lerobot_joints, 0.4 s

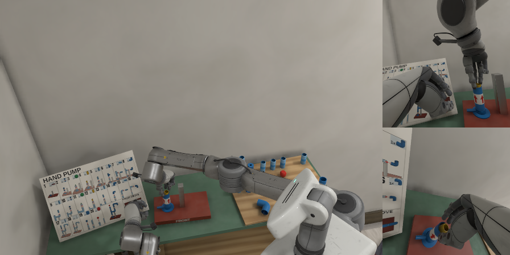R joints 87 5 -71 19 -131 85 -85, 802 -26 142, 1 3 -100, 49 -87 -2, 32, tips 15 27 135, 26 76 136, 7 75 135, -10 44 67. L joints 31 29 -33 93 26 -28 45, 767 104 139, 37 -58 -72, -86 9 -51, 12, tips 16 -37 134, 26 -64 135, 6 -65 135, -11 -44 71. Torso joints 721. Base. Camera -209 504 1300, 67 -46 -58, -60 -80 -6
{"right_j1.pos": 86.6, "right_j2.pos": 4.5, "right_j3.pos": -70.7, "right_j4.pos": 19.2, "right_j5.pos": -131.4, "right_j6.pos": 85.2, "right_j7.pos": -84.8, "right_grip.pos": 31, "right_thumb_x.pos": 14.7, "right_thumb_y.pos": 27.3, "right_thumb_z.pos": 134.6, "right_index_x.pos": 25.6, "right_index_y.pos": 75.6, "right_index_z.pos": 135.9, "right_middle_x.pos": 6.7, "right_middle_y.pos": 74.8, "right_middle_z.pos": 135.4, "right_ring_x.pos": -10.5, "right_ring_y.pos": 43.7, "right_ring_z.pos": 66.7, "left_j1.pos": 30.6, "left_j2.pos": 28.9, "left_j3.pos": -33.3, "left_j4.pos": 92.5, "left_j5.pos": 25.5, "left_j6.pos": -27.5, "left_j7.pos": 45.0, "left_grip.pos": 11, "left_thumb_x.pos": 16.3, "left_thumb_y.pos": -36.6, "left_thumb_z.pos": 134.1, "left_index_x.pos": 25.5, "left_index_y.pos": -64.4, "left_index_z.pos": 135.5, "left_middle_x.pos": 6.4, "left_middle_y.pos": -65.0, "left_middle_z.pos": 135.2, "left_ring_x.pos": -10.7, "left_ring_y.pos": -43.7, "left_ring_z.pos": 71.0, "t1.pos": 721.1, "forward.pos": 0.0, "left.pos": 0.0, "turn_left.pos": 0.0}

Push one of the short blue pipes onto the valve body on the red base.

{"right_j1.pos": 86.6, "right_j2.pos": 4.6, "right_j3.pos": -70.7, "right_j4.pos": 19.3, "right_j5.pos": -131.4, "right_j6.pos": 85.2, "right_j7.pos": -84.8, "right_grip.pos": 30, "right_thumb_x.pos": 14.6, "right_thumb_y.pos": 26.4, "right_thumb_z.pos": 134.6, "right_index_x.pos": 25.6, "right_index_y.pos": 73.9, "right_index_z.pos": 135.7, "right_middle_x.pos": 6.7, "right_middle_y.pos": 75.0, "right_middle_z.pos": 135.3, "right_ring_x.pos": -10.5, "right_ring_y.pos": 43.7, "right_ring_z.pos": 71.1, "left_j1.pos": 30.5, "left_j2.pos": 28.9, "left_j3.pos": -33.3, "left_j4.pos": 92.6, "left_j5.pos": 25.5, "left_j6.pos": -27.5, "left_j7.pos": 45.0, "left_grip.pos": 12, "left_thumb_x.pos": 16.1, "left_thumb_y.pos": -36.4, "left_thumb_z.pos": 134.1, "left_index_x.pos": 25.5, "left_index_y.pos": -64.5, "left_index_z.pos": 135.5, "left_middle_x.pos": 6.4, "left_middle_y.pos": -65.1, "left_middle_z.pos": 135.3, "left_ring_x.pos": -10.7, "left_ring_y.pos": -43.6, "left_ring_z.pos": 70.3, "t1.pos": 721.1, "forward.pos": 0.0, "left.pos": 0.0, "turn_left.pos": 0.0}
